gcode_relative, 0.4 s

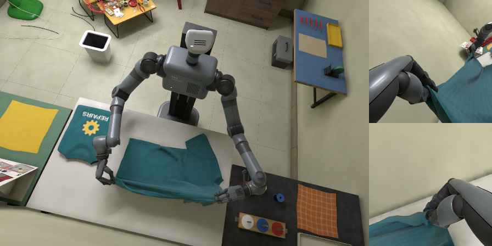R 726 -239 134, 35 75 -55, 91 -42 0, 0, tips 14 41 123, 24 49 124, 6 52 125, -13 48 121. L 665 319 215, 37 -60 -70, -36 61 -71, 0, tips 7 -47 121, 23 -44 123, 6 -58 128, -13 -47 121. Base. Camera 793 24 1324, -40 3 -92, -24 96 13

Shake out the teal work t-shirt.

T1 G91 G1 X14.8 Y3.3 Z-32.2 A-0.7 B0.3 C-1.7 S0.0
T2 G91 G1 X0.6 Y-5.3 Z-2.5
